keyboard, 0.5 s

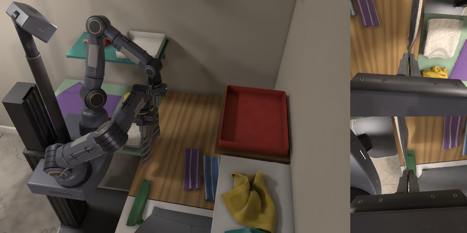R -169 1102 1016, -3 99 -15, 98 0 -22, 2. L -119 1111 1236, 0 100 0, -97 0 22, 3. Base. Camera 2154, -1 70 72, 100 2 0

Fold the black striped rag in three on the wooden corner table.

R> a22 f10 w2 k3 j1 z2 L> a22 f14 w6 z2
